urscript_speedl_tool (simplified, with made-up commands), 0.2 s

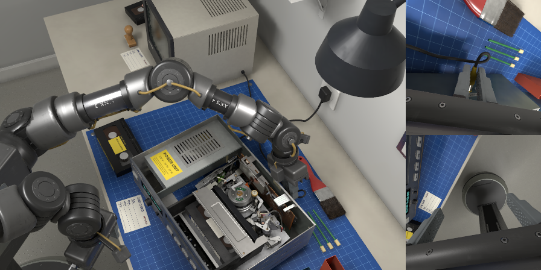R -213 932 388, 0 100 0, -37 0 -93, 110. L 246 1114 652, 23 93 -28, 52 -36 -78, 12. Camera 1184, 0 79 61, 100 0 0

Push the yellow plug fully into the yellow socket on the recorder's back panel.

right: speedl(in_tool([0.000, 0.000, 0.000, 0.00, 0.00, 0.00]), a=5)
right: rq_move(0)
left: speedl(in_tool([-0.022, 0.000, 0.000, 0.00, 0.00, 0.00]), a=5)
left: rq_move(255)
